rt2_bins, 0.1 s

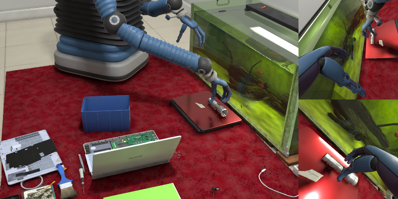R 879 -248 84, 1 -6 -100, 69 72 -4, 53, tips 14 8 144, 23 76 143, 6 76 142, -11 76 137. L 630 -34 292, 0 0 -100, -100 0 0, 116, tips 15 27 139, 23 -111 142, 6 -111 142, -11 -112 137. Camera 1350 -1913 1067, -40 77 -50, 89 45 -2

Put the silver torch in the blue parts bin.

0 128 128 121 128 128 128 139 128 128 128 128 128 128 128 128 128 128 128 128 128 128 128 128 128 128 0 128 128 128 128 128 128 128 128 128 128 128 128
